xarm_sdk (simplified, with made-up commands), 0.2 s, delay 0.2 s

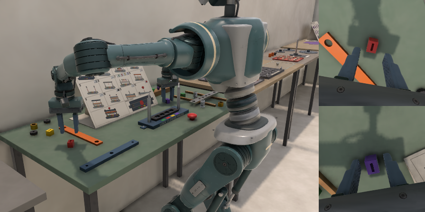R 446 -180 23, 0 0 -100, 28 96 0, 40. L 415 446 68, -1 0 -100, 73 68 -1, 40. Base. Camera -470 994 502, 60 -73 -33, -77 -64 0
right.set_servo_cartesian([445.8, -180.3, 23.1, 179.9, -0.1, 163.7])
right.set_gripper_position(312)
left.set_servo_cartesian([414.8, 446.5, 68.5, -179.6, 0.0, 132.7])
left.set_gripper_position(308)
base.move(0.0, 0.0, 0.0)

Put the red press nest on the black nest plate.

right.set_servo_cartesian([445.7, -180.4, 23.6, 179.8, -0.1, 163.7])
right.set_gripper_position(2)
left.set_servo_cartesian([415.0, 446.3, 68.6, -179.6, 0.0, 132.7])
base.move(-0.2, 0.1, 0.0)
